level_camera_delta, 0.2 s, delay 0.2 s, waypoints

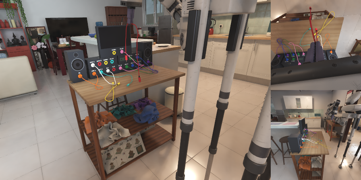R -28 -23 912, -15 98 15, -71 0 -70, 3. Base. Camera 1209, -2 39 92, 100 5 0

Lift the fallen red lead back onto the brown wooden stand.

R499500501499501500501 B500500500
